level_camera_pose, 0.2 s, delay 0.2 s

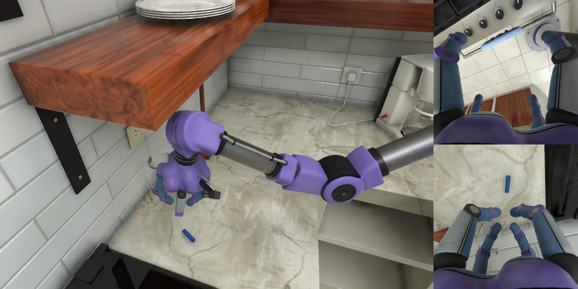R -119 596 540, -19 97 12, -98 -19 -4, 35, tips 0 -28 179, 27 0 179, 0 27 179, -28 0 179. L 218 427 -133, 0 100 0, -1 0 100, 195, tips 0 110 179, 110 0 179, 0 -110 179, -110 0 179. Camera 726, -1 60 80, 100 2 0
R470649385481597512402481496035t500500500i500500500m500500500r500500500 L554607217500600500499500600195t500500500i500500500m500500500r500500500

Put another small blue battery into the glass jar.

R472656380498600502400498505035
